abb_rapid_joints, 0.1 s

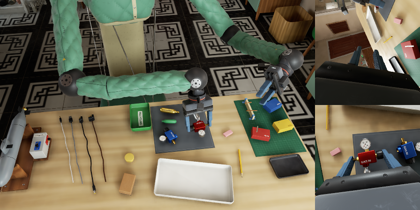R joints 57 8 -72 89 -145 92 69, 794 188 51, 38 2 -92, 2 -100 -1, 82. L joints 19 37 3 97 -85 69 13, 821 415 185, 51 -80 -31, 19 46 -87, 36. Torso joints 696. Camera 1373 -118 920, -64 15 -76, 24 97 -2
T_ROB_R: MoveAbsJ [57.0,8.1,-71.6,89.5,-144.8,92.0,69.2], vmax, fine, tool0;
T_ROB_R: g_MoveTo 82.3;
T_ROB_L: MoveAbsJ [18.6,36.9,3.2,96.9,-85.5,69.5,13.0], vmax, fine, tool0;
T_ROB_L: g_MoveTo 35.9;
Set_torso [696.1];

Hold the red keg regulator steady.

T_ROB_R: MoveAbsJ [57.5,6.2,-69.0,87.6,-144.4,94.2,74.1], vmax, fine, tool0;
T_ROB_R: g_MoveTo 72.5;
T_ROB_L: MoveAbsJ [18.6,36.9,3.2,96.8,-85.4,69.5,12.9], vmax, fine, tool0;
